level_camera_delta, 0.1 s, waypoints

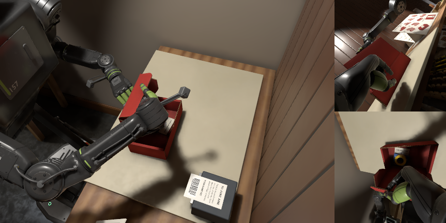R -96 682 571, -40 13 90, 25 97 -3, 0, tips 16 31 124, 18 42 122, 7 44 64, -10 42 58, -21 41 52. L -164 838 608, 53 64 -56, -12 70 70, 4, tips 15 -33 124, 16 -61 126, 7 -44 75, -10 -40 66, -21 -39 60. Base. Camera 895, -3 81 58, 100 3 0

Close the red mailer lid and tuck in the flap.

R501519499505501518500t505539481i506473481m500501499r499500498l500500500 L500500500500500501501t500500500i500500500m500500500r500500500l501500499 B500499501
